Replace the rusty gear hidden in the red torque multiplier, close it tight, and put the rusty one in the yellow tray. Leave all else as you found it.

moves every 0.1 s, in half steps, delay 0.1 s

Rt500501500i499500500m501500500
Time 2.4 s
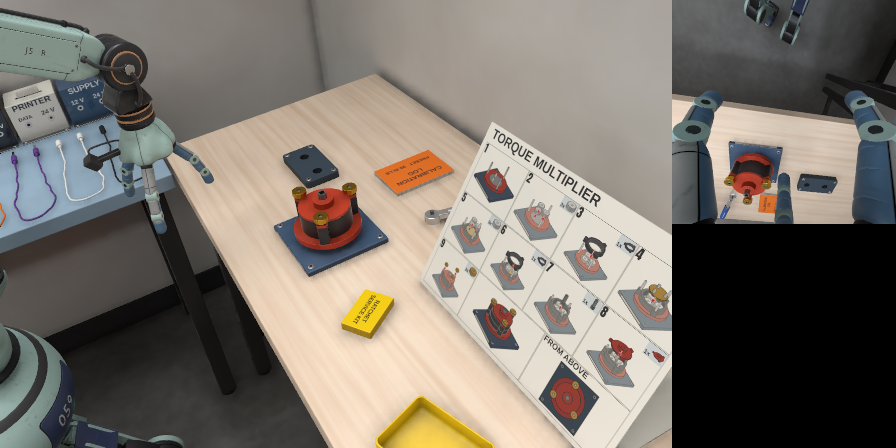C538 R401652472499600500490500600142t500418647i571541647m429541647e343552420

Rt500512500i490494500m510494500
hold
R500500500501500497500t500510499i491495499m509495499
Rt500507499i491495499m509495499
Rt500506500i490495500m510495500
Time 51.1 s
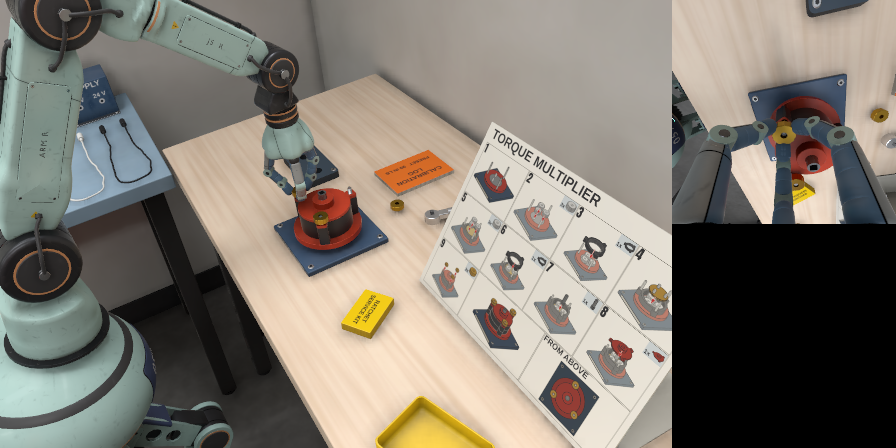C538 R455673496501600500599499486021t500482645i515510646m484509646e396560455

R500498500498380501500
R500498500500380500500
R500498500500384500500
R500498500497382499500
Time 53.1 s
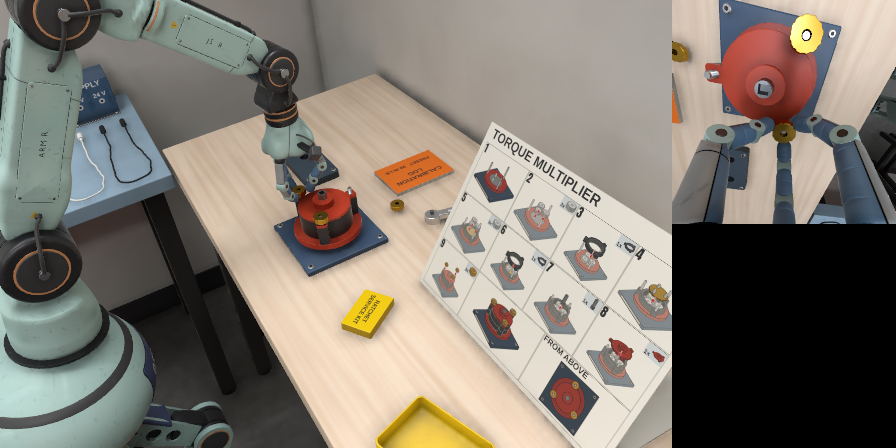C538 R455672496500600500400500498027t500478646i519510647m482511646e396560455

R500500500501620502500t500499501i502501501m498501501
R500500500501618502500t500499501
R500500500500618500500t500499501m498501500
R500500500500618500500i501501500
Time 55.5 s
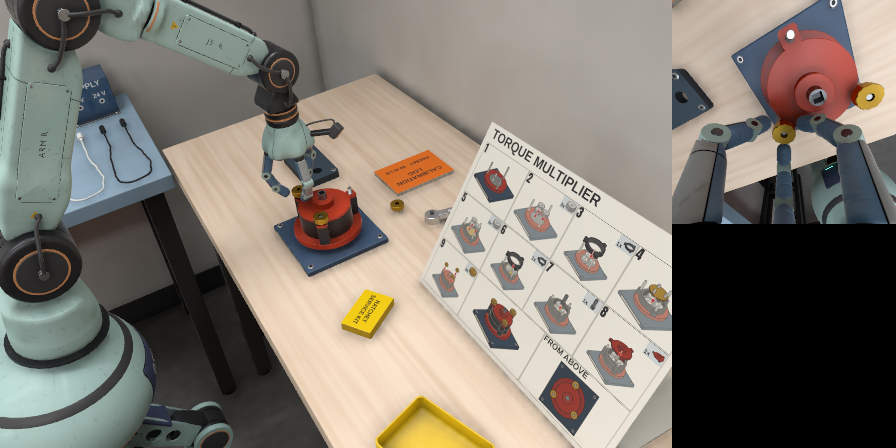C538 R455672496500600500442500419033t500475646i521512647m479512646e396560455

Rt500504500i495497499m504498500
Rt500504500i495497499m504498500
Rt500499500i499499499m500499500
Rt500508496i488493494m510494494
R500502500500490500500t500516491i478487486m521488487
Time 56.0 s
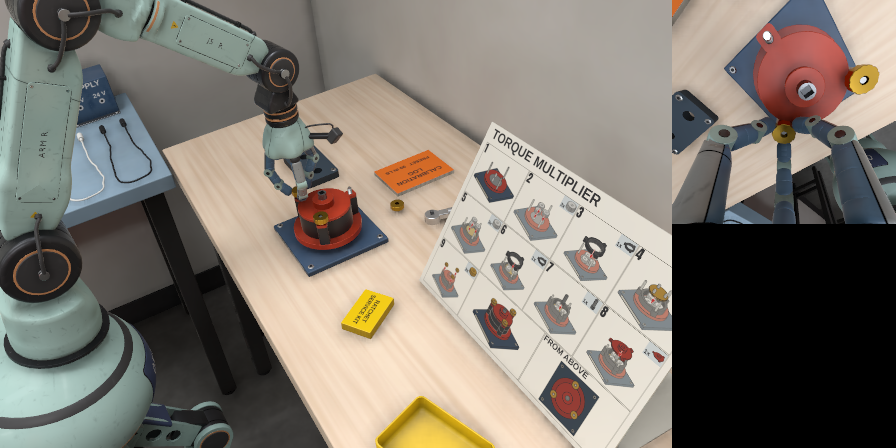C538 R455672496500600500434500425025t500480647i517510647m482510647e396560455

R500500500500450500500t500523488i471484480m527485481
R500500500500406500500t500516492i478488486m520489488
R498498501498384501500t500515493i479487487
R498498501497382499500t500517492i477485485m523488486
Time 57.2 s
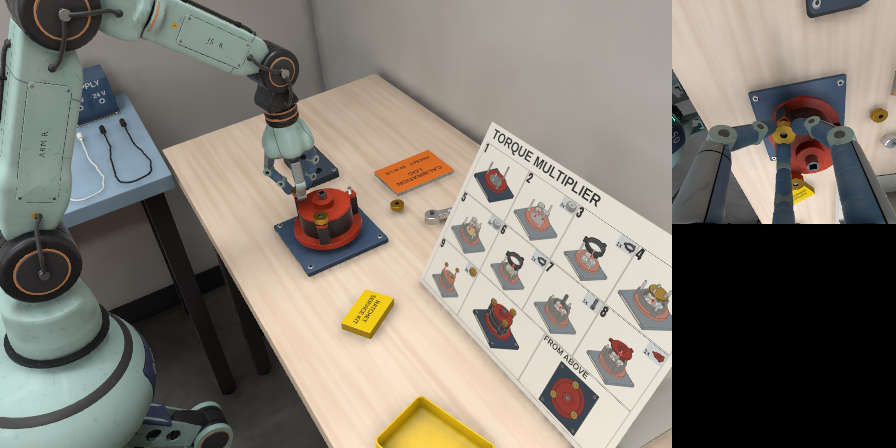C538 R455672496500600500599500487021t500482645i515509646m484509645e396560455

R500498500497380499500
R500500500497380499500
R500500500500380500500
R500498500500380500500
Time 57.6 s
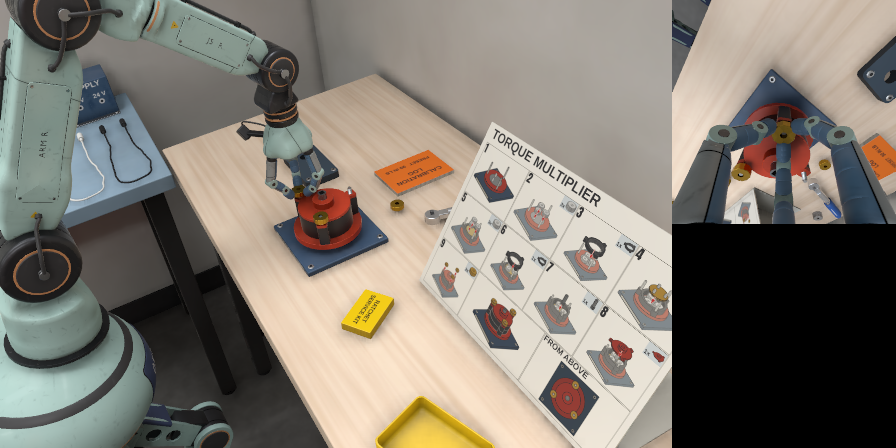C538 R455672496500600500573500569021t500482645i515509646m484509645e396560455

R500498500497380499500
R500498500497382499500
R500498500498382501500
R500498500500380500500
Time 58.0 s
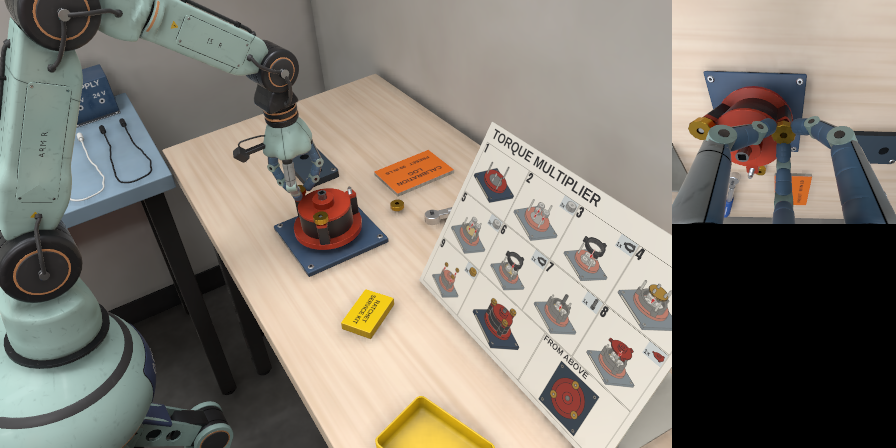C538 R455672496500600500492500600021t500482645i515509646m484509645e396560455

R500498500500382500500
R500498500499380498500m527487482
R500500500499382498500
R500498500499380498500
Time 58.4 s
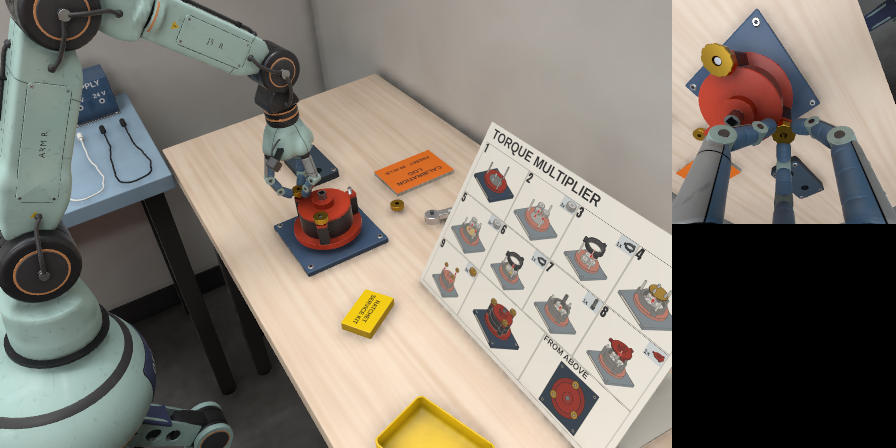C538 R455672496500600500417500556021t500482645i515509646m484509645e396560455

R500498500498380501500
R500498500498388501500t500516492i479487487m521490488
R500498500500430500500t500505498i492495497m508496497
R498498501502484499500t500499500i501500500m499500500
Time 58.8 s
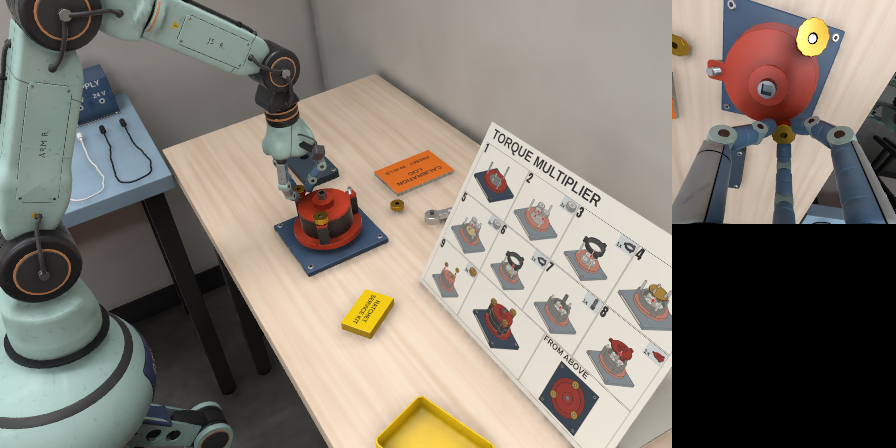C538 R455672496500600500404500472021t500482645i516509646m484509645e396560455

R498498501502546499500t500497500i502501500m497501500
R498498501500594500500t500497499i502502499m497502499
R498498501500616500500
R500498500500618500500t500499500m499501500
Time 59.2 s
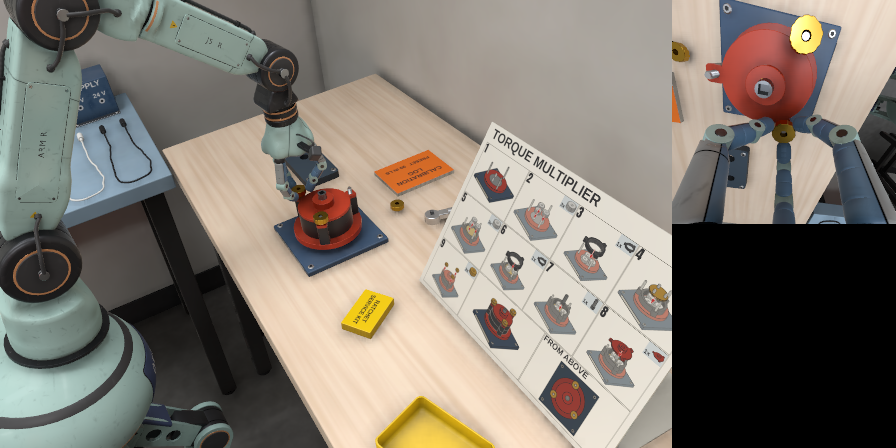C538 R455672496500600500400500497027t500478646i519510647m481511646e396560455

R500498500503618501500
R500500500503618501500
R500500500500618500500i503501501m499500501
R500500500500616500500t500499501m499501501
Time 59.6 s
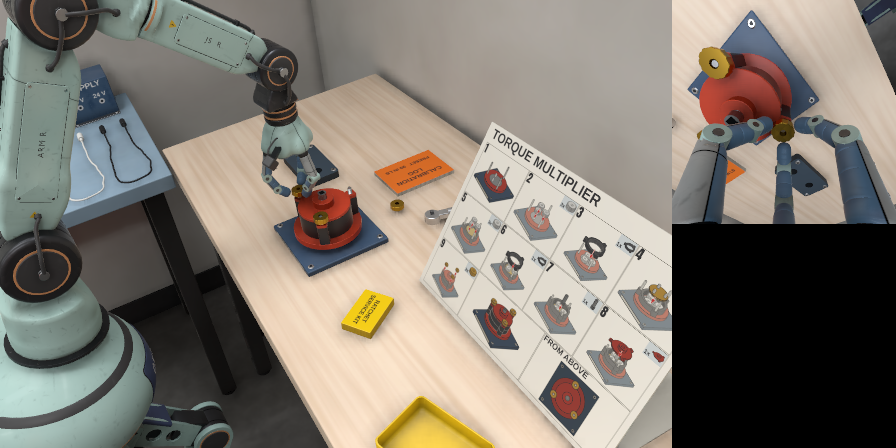C538 R455671496500600501436500577029t500477646i519511646m480512646e395560454

R500500500501618502500t500498501m498501501
R500500500503620501500
R500500500502620499500
R500500500500620500500
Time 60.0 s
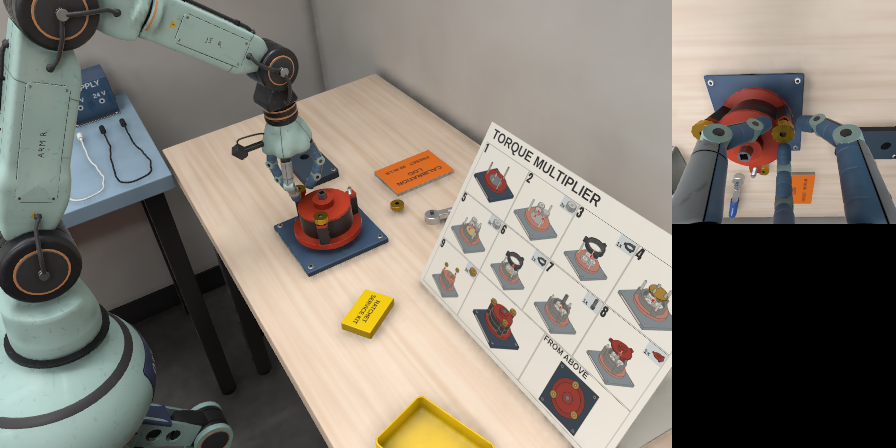C538 R455672496500600500519500598033t500475646i521512647m479512647e395560454

R500500500501618502500
R500500500503618501500
R500500500502620499500
R500500500500618500500
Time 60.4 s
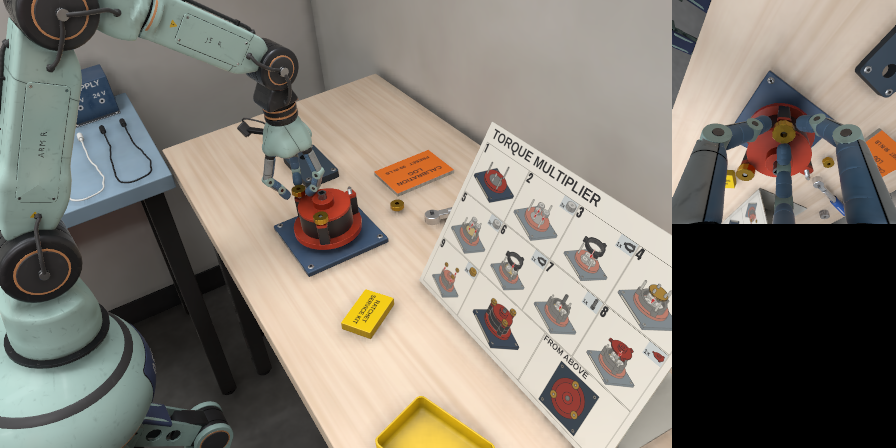C538 R455671496500600500589500546034t500475646i521512647m478512647e395560454

R500500500501616502500
R500500500503618501500
R500500500502618499500
R500500500500620500500
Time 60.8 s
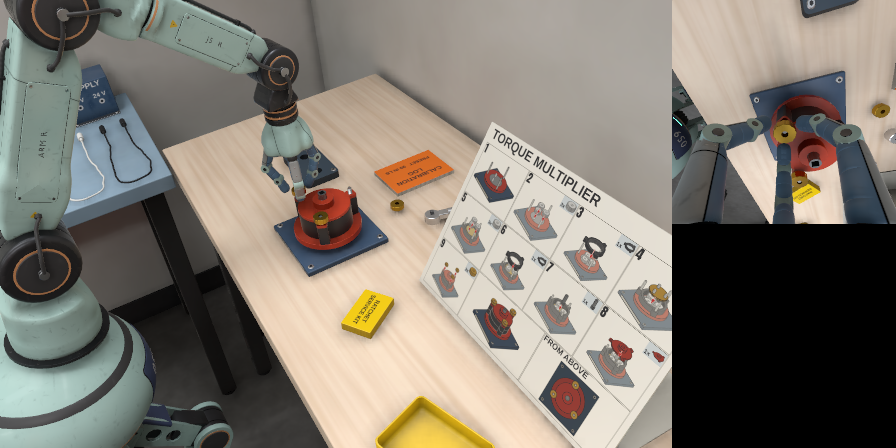C538 R455672496500600500592500460034t500475646i521512647m478512647e396560455

R500500500500616500500
R500500500502618499500
R500500500502620499500
R502502499502620499500
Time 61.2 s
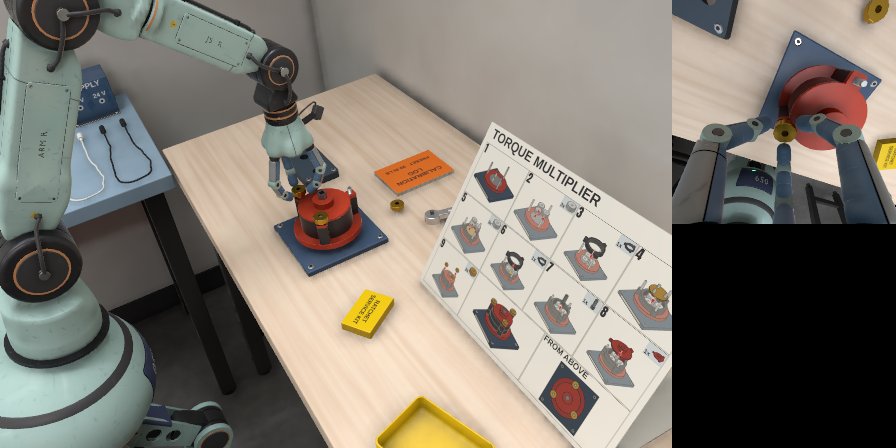C538 R455672496500600500526500403034t500475646i521512647m478512647e395560455

R502504499501618502500
R500504500501612502500t500505500i495497500m504498500
R500502500500570500500
R500500500t500505500m505497500
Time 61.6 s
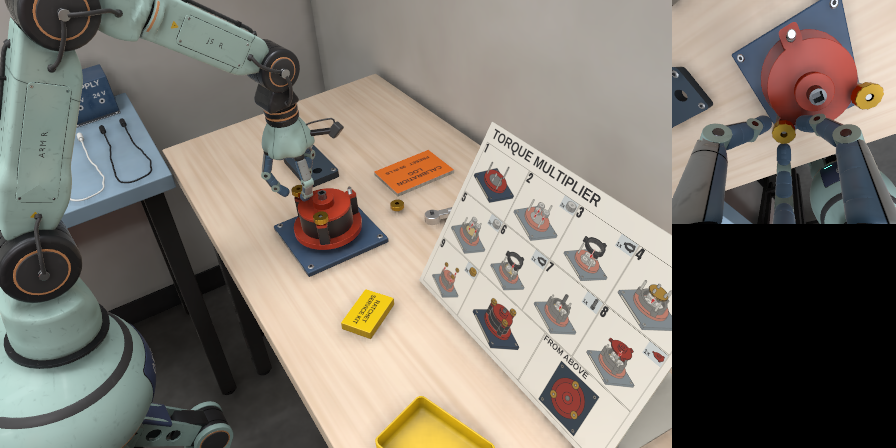C538 R455672496500600500442500418032t500476647i521512647m479512647e396560455

Rt500505500i495497500m505497500
R500500500500500500500t500499500i499500500m505497500
Rt500505498i493496497m506497497
Rt500514493i482490489m517490490
R500500500500492500500t500518491i478487486m520488487
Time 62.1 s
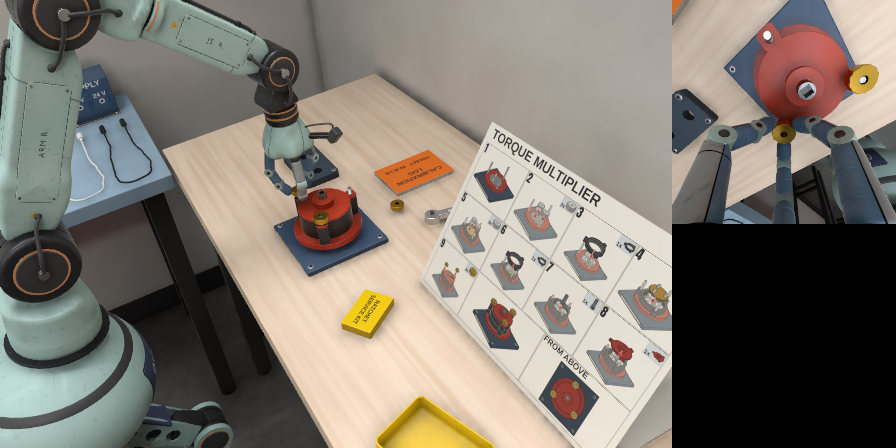C538 R455672496500600500434500425024t500479647i517510647m483510647e396560455

R500500500500450500500
R500498500500406500500t500516492
R500498500499388498500t500517492i479487487m521489487
R500498500499382498500t500519490i476485484m524487484
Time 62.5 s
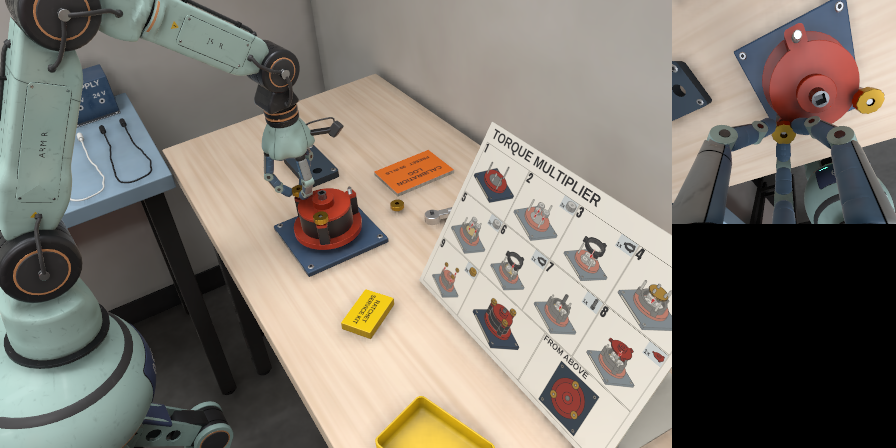C538 R455672496500600500465500406021t500481646i516509646m484509646e396560455

R500498500498380501500t500521489i474484482m527486482
R500498500498380501500t500522488i472483480m527485481
R500498500500382500500
R500498500500382500500
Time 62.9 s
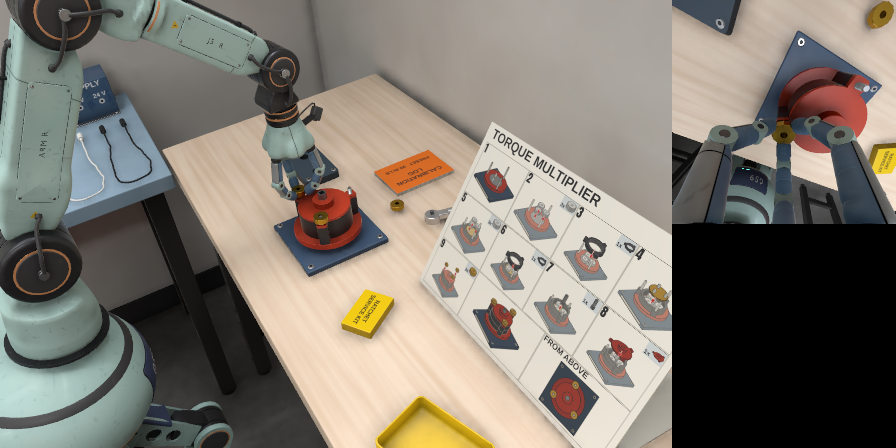C538 R455672496500600500551500414021t500482646i516509646m484509646e396560455

R500498500500382500500
R500498500499380498500
R500498500499382498500
R500498500498382501500
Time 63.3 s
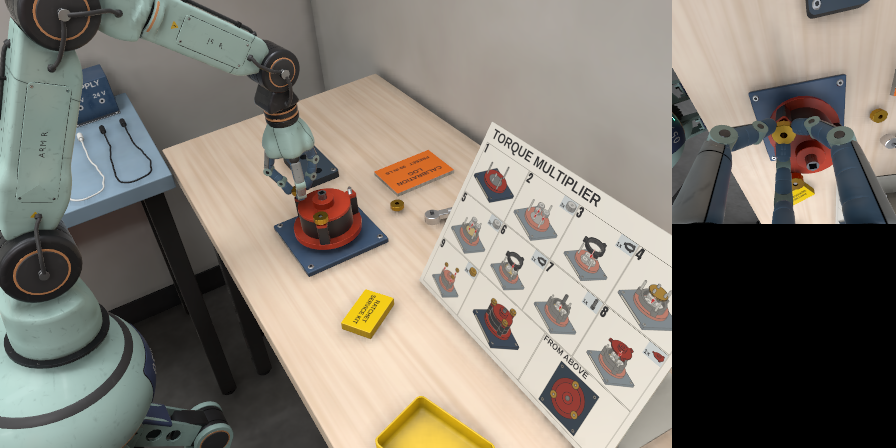C538 R455672496500600500599500487021t500481646i515509646m484508646e396560455

R500498500498380501500i474482481m528486481
R500498500499380498500
R500498500499382498500
R500498500498382501500
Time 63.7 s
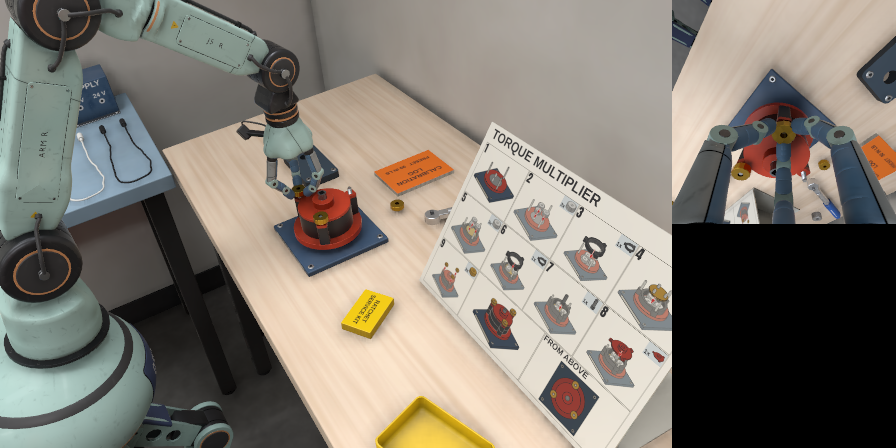C538 R455672496500600500572499569021t500481646i516509646m484509646e396560455

R500498500498382501500
R500498500499382498500
R500498500499382498500
R500496500497380499500
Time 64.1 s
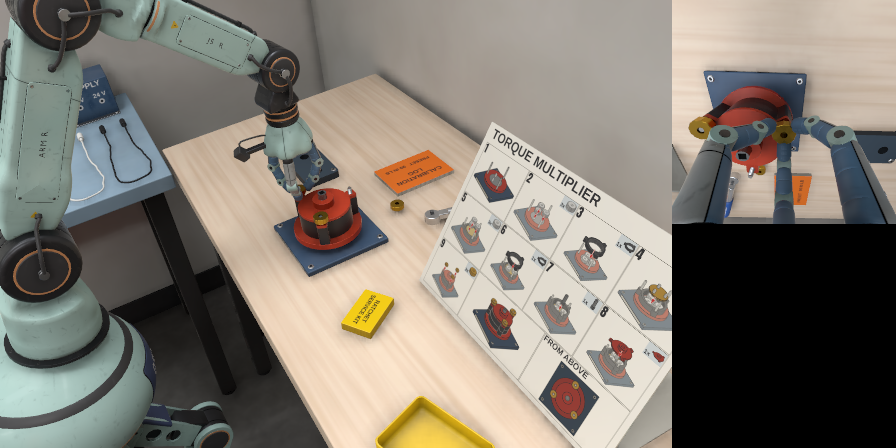C538 R455672496500600500492500600021t500482646i516509646m484509646e396560455

R500496500498380501500
R500496500500382500500
R500496500500382500500
R500498500499380498500
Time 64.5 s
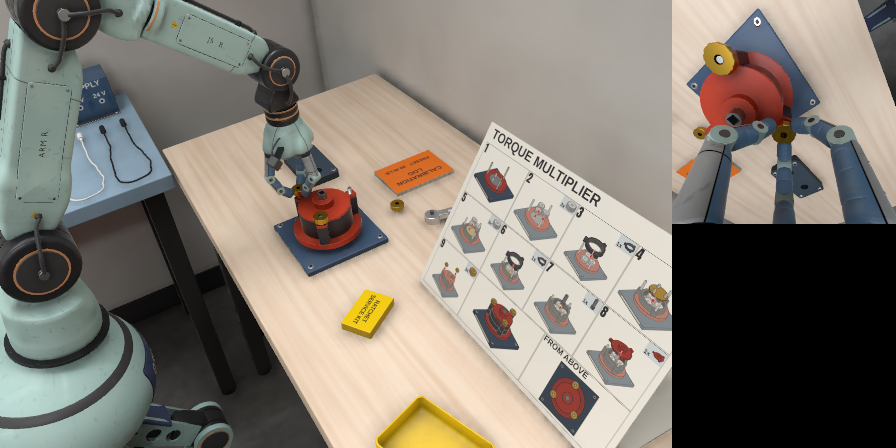C538 R455672496500600500417500556021t500481646i516508646m485509646e396560455

R500498500499382498500
R499496498497392499500i472484481m526484481
R498486501498436501500
R499476505500486500500
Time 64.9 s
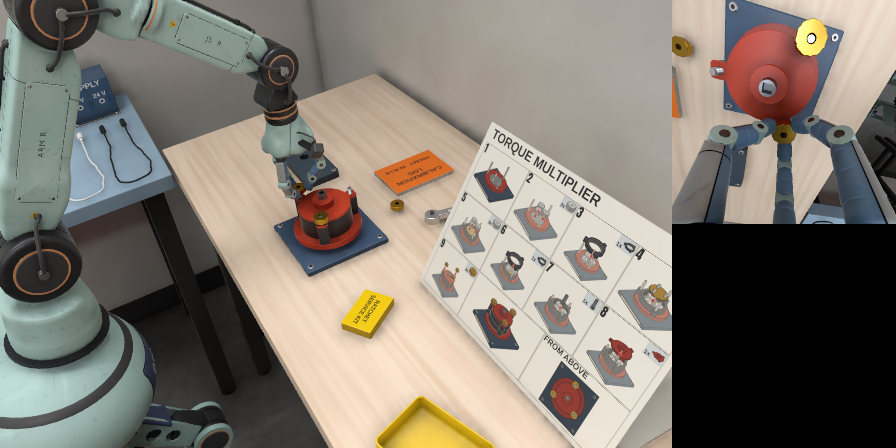C538 R455671496500600500404500473021t500481646i516508646m485509646e395560454

R491476524502534499500
R481484546500568500500
R473498568501592502500
R472512580503606501500
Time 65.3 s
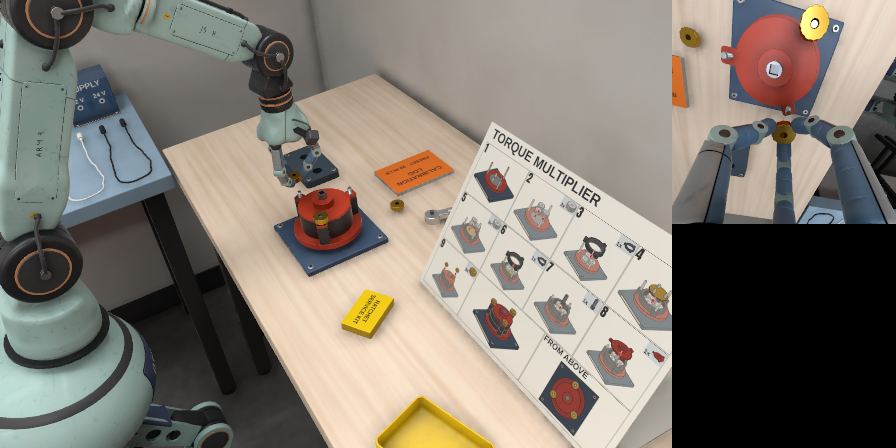C538 R453667501501600500401500489020t500481646i516509646m484509646e394559455

R473534575503614501500
R479556562503614501500
R485574544501614502500
R491582527503610501500
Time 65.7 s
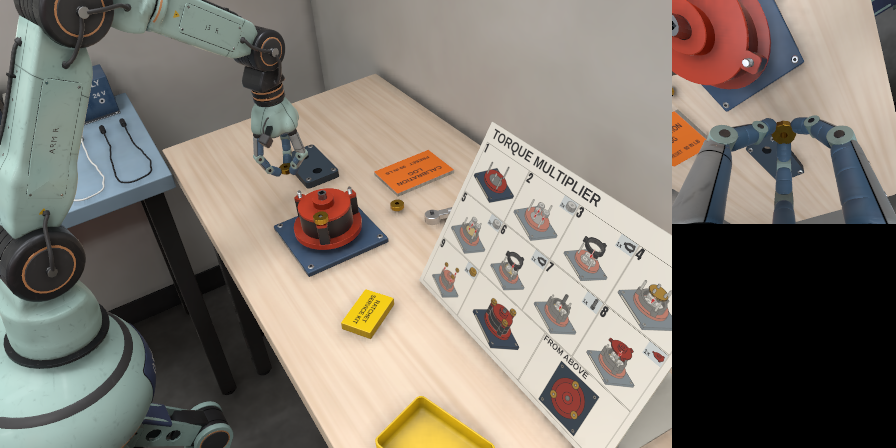C538 R447674517500600500425500566020t500481646i516509646m484509646e397563463

R496576512502592499500
R498562504502570499500
R498544501503540501500
R500526500t500517492i478488487m521488487
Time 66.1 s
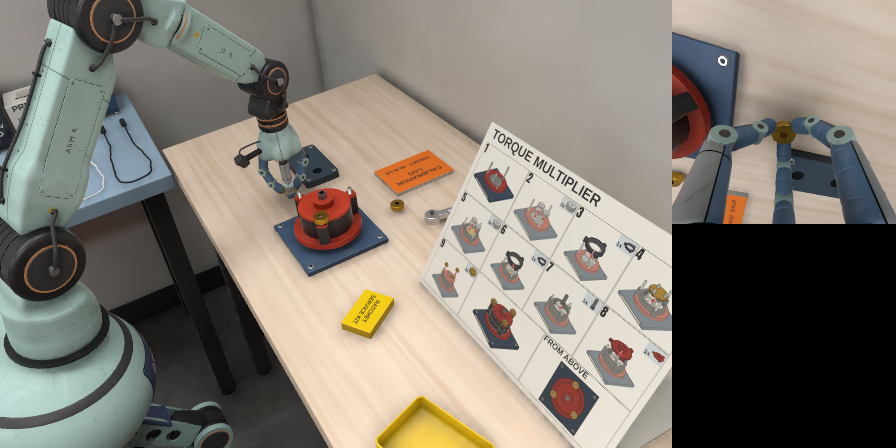C538 R446690521501600500484500599020t500481646i516509646m484509646e403570471

Rt500506498i492495497m508496497
Rt500499500i501500500m499500500
Rt500497500i503501500m498501500
Rt500495499i504502499m496502499
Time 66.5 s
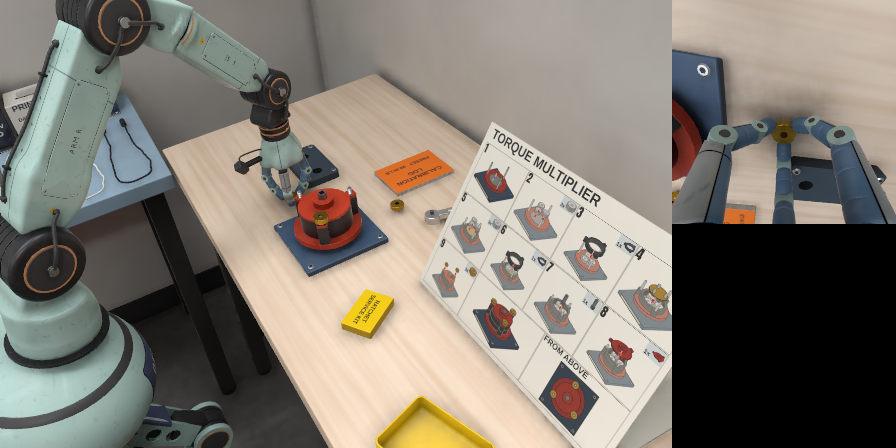C538 R446693521500600501490499600023t500480647i517509647m483510647e404571472

Rt500494500i505503500m495503500
Rt500496500i504503500
Ri502502500
R500488500
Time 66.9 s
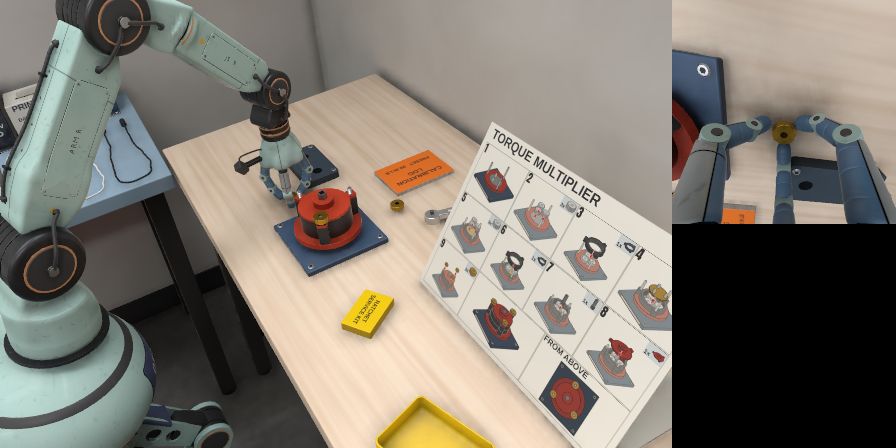C538 R446693521500600501490499599034t500474646i522512647m479512646e404571472

R500472500500502500500i499500500m501500500
R501450497500516500500t500504499i494497498m506497498
R502434492500534500500t500499500i499500500m501500500
R508416479500554500500t500500501i501501501m499501501
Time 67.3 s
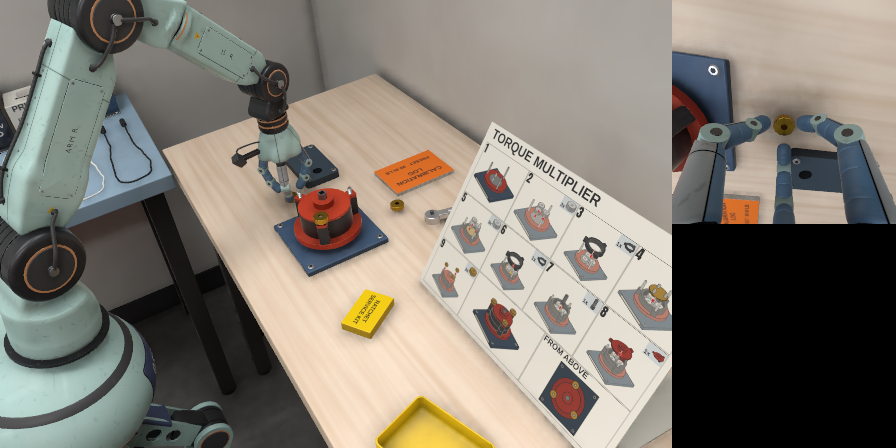C538 R446687521500600501495499600033t500475646i521512646m479512646e402569470

R517404462498568501500t500499501i503501501
R527414437498572501500
R536436417500574500500m499500500
R541462402500576500500
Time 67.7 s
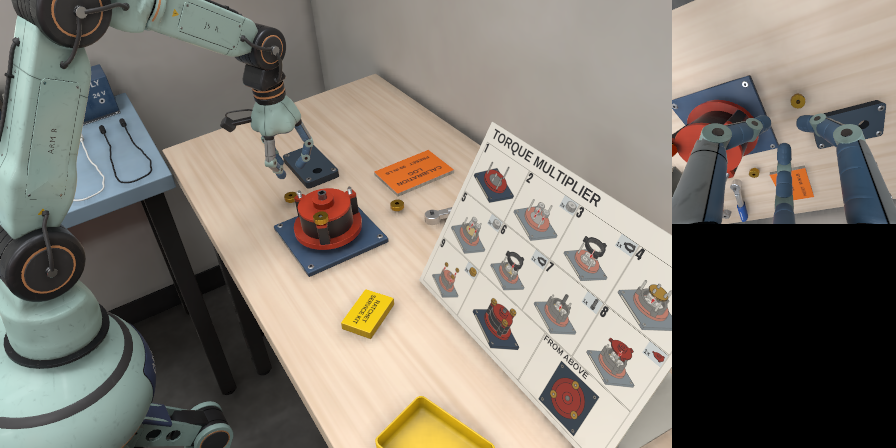C538 R449668512501600500540500592034t500475647i522512647m479513647e395561460

R542482397499574503500
R546494395500572500500
R545504397499570498500
R537518412498564501500
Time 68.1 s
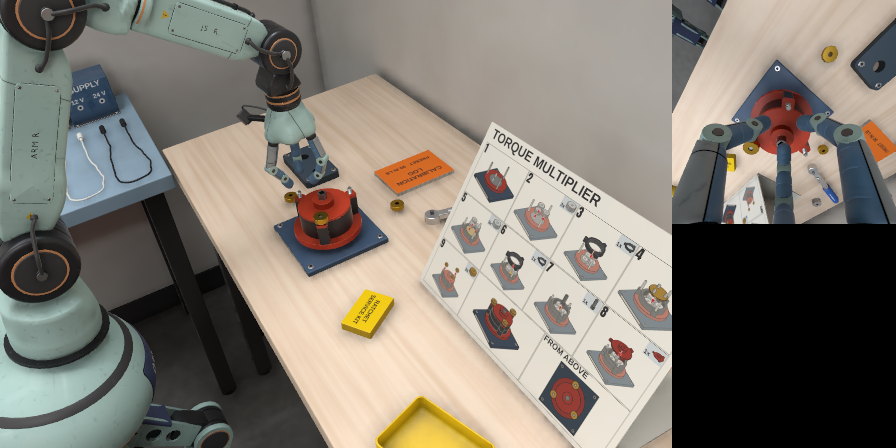C538 R459663490500600501584499555035t500475647i522512647m478513647e393558451

R532528429498554501500
R521538457497536499500
R508540483499520498500
R501532497
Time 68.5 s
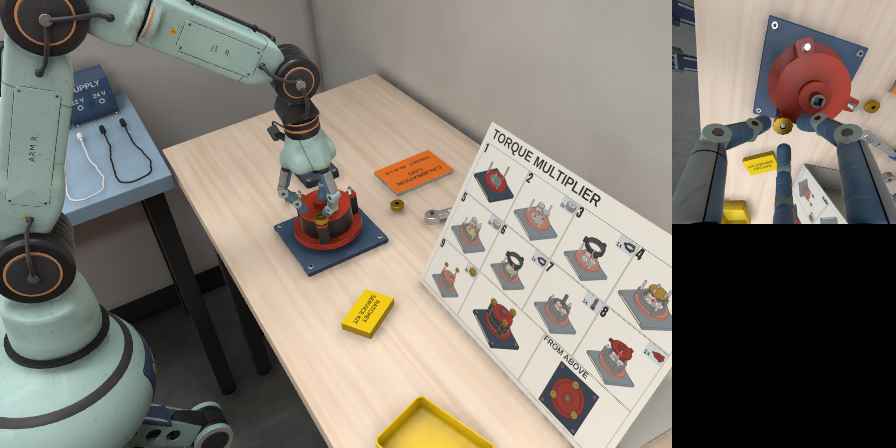C538 R466668475500600500598500518035t500475647i522512647m478513647e397559449

R500520500t500505500i495498500m505497500
hold
Rt500505500i495498500m505497500
R498500501t500505500i495497500m505497500
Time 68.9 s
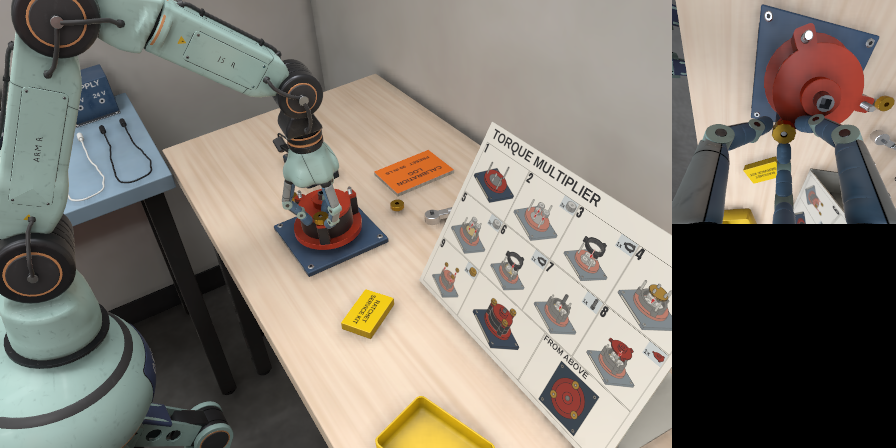C538 R466673474500600500599500515028t500478647i519511647m481511647e399560449

Rt500501500i500499500m505497500
Rt500508496i490494494m511493494
R500502500t500517491i479488487m522487486
R500502500500492500500t500520489i475485484m525485482
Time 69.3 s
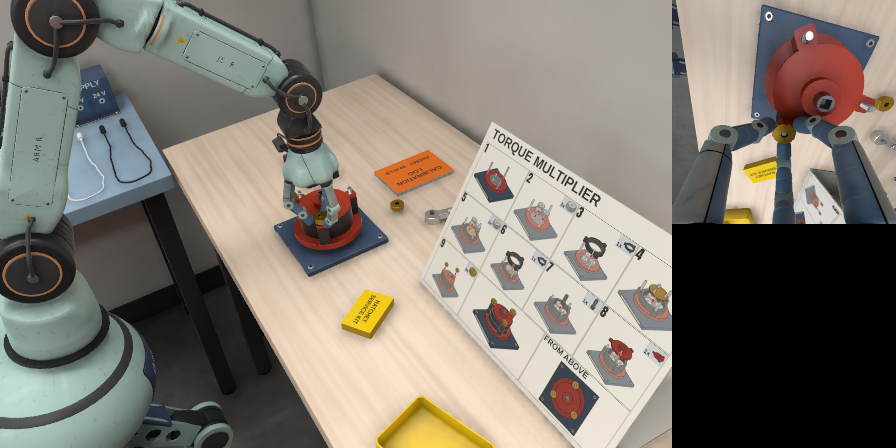C538 R466673474500600500599500515023t500480647i517510647m483510648e399560449

R500500500500450500500t500516492i480488488m520488487
R500498500498406501500
R500498500498388501500t500517492i479487487m523488486
R500500500500384500500t500519490i477485485m525487483
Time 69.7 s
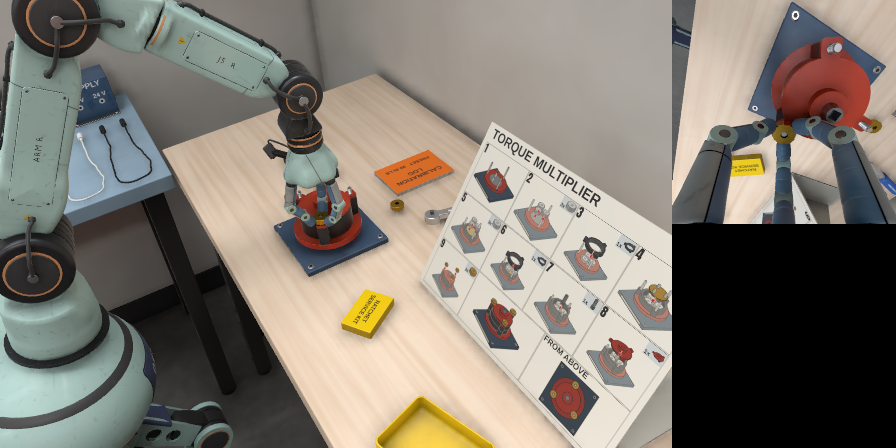C538 R466673474500600500587500550021t500482646i516510646m484509647e399560449

R500500500500382500500t500521488i474484482m528485480
R500498500497382499500t500522488
R498498501497382499500
R498498501500384500500
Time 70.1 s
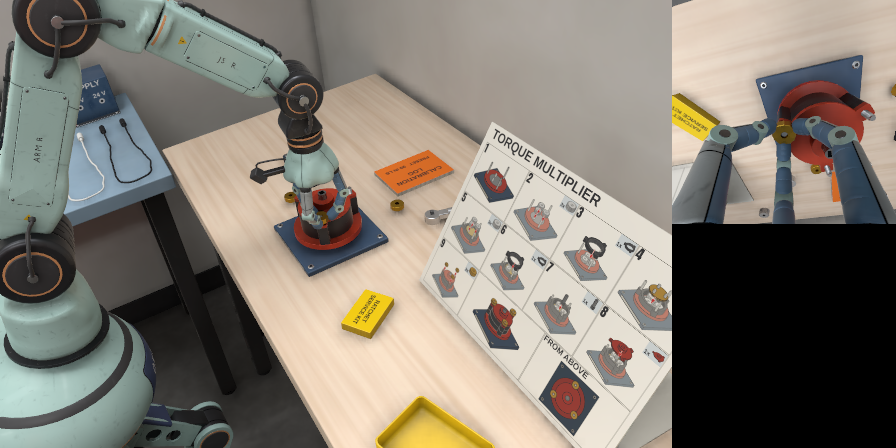C538 R466673474500600500516500599021t500482646i516510646m484509646e399560449

R500498500500384500500
R500498500498382501500
R500498500497382499500
R500500500499380498500
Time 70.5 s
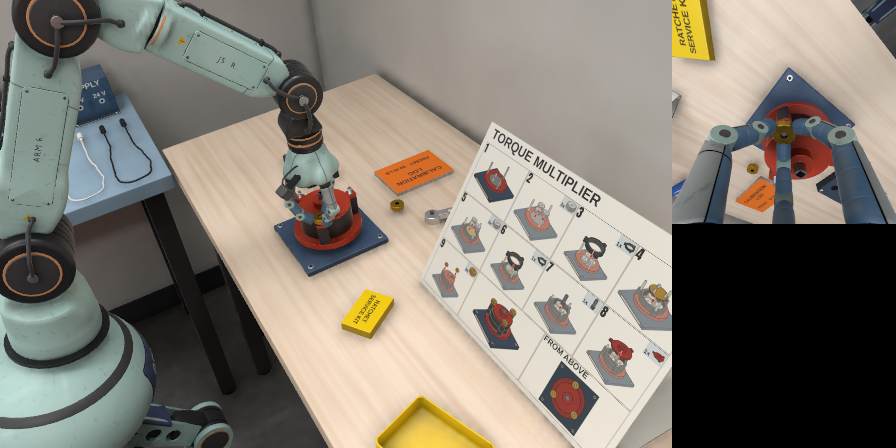C538 R466673475500600500434500575021t500482646i516510646m484509646e399560449

R500498500500384500500
R500498500498390501500t500516492i480487487m522488486
R500500500500430500500t500506498i493495497m508496497
R499498498500482500500t500499500i501500500m499500500
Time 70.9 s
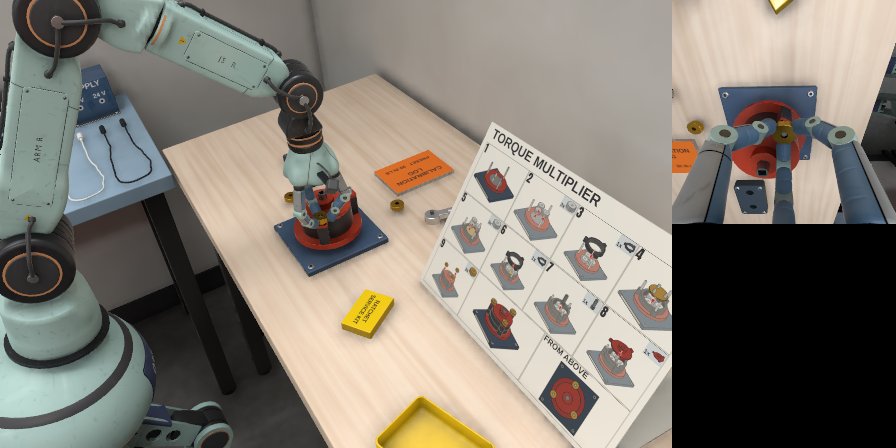C538 R466673475500600500400500498021t500482646i516510646m484509646e399560449

R499498498500546500500t500497500i502501500m498501500
R500498500500596500500t500496500i504502500m497502500
R499496498502616499500t500497499m497501499
R499498498502616499500
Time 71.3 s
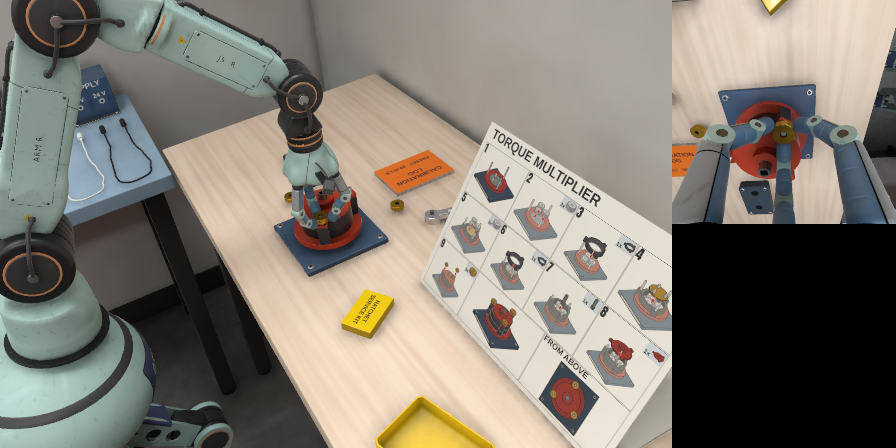C538 R466673474500600500403500524027t500478646i518511646m481511647e399560449

R500500500500618500500t500499500m498502500
R503500501500620500500i501501500
R500500500500620500500
R500500500503618501500t500499500i501500500
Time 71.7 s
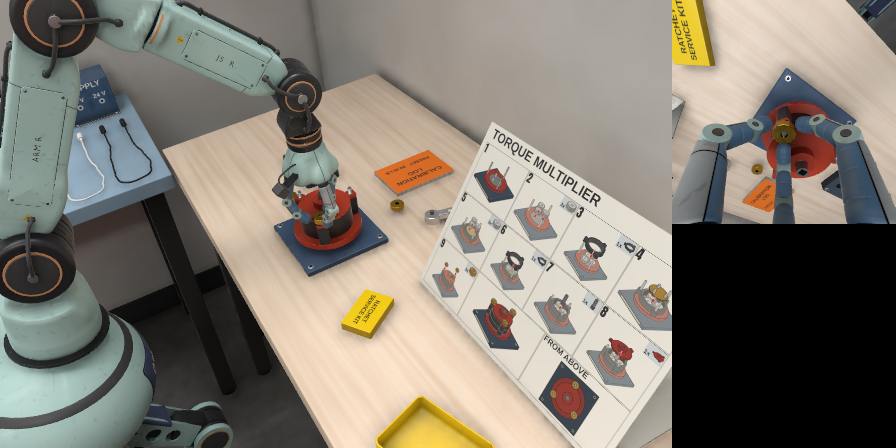C538 R466673474500600500457500590032t500476646i520512646m479512647e399560449

R500500500503616501500i501500500
R500500500500618500500
R500500500500618500500
R500500500502618499500
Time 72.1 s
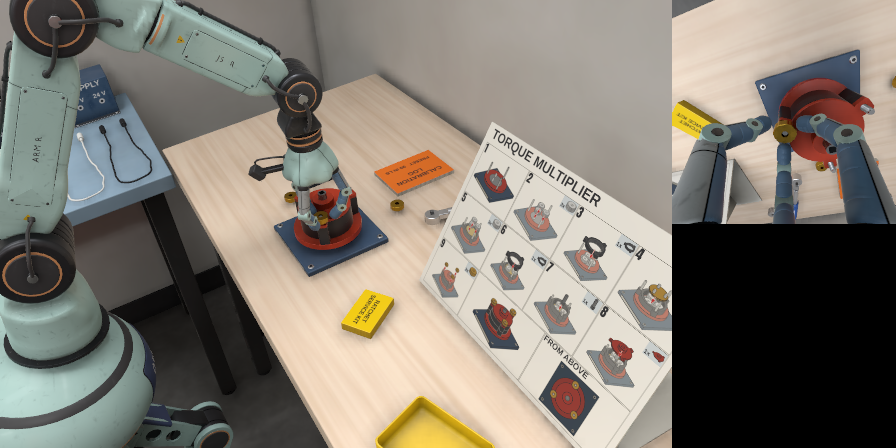C538 R466673474500600500544500590034t500475646i521513646m479512647e399560449

R500500500502620499500
R500500500503620501500
R500500500503618501500
R500500500500620500500
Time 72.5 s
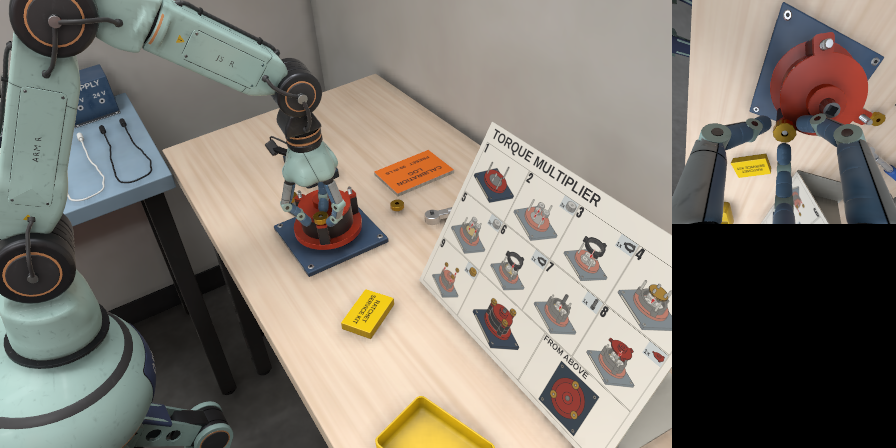C538 R466673474500600500598500522034t500475646i521513646m479512647e399560449

R500500500500618500500
R500500500502618499500
R500500500502616499500
R500500500502618499500
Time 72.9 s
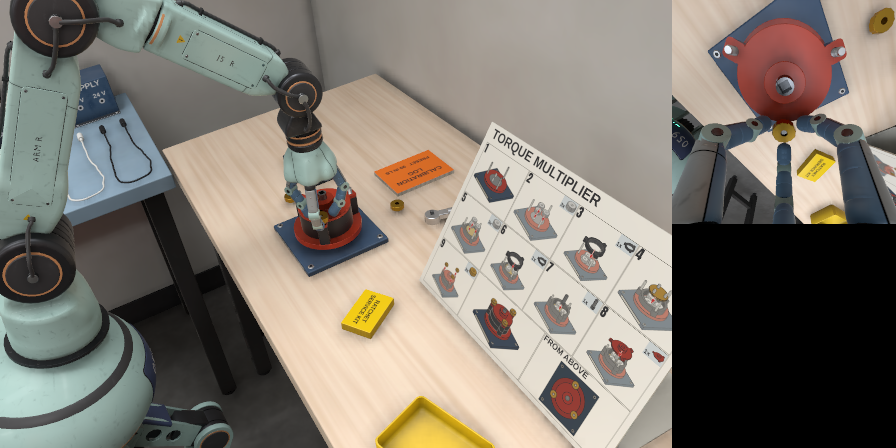C538 R466673474500600500578500437034t500475646i522513646m479513647e399560449

R500500500500618500500
R500500500501618502500
R500500500502618499500
R500502500502618499500
